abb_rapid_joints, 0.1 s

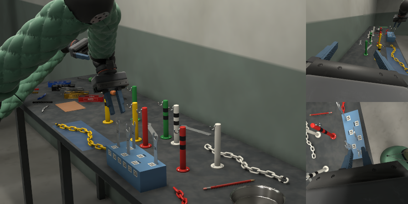R joints -8 125 7 139 -78 92 161, 448 -472 195, -19 -47 -86, -93 36 0, 26. L joints 50 18 -16 86 106 -78 115, 897 91 254, 3 -100 -7, -96 -1 -29, 110. Torso joints 515. Camera -684 -1595 698, 73 62 -29, 64 -76 -2
T_ROB_R: MoveAbsJ [-7.6,125.2,6.7,138.7,-77.7,91.7,161.4], vmax, fine, tool0;
T_ROB_R: g_MoveTo 25.7;
T_ROB_L: MoveAbsJ [50.3,18.4,-15.7,85.6,105.8,-77.9,114.7], vmax, fine, tool0;
T_ROB_L: g_MoveTo 110.0;
Set_torso [514.7];

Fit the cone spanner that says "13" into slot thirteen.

T_ROB_R: MoveAbsJ [-8.5,125.0,6.5,138.8,-78.6,91.1,162.0], vmax, fine, tool0;
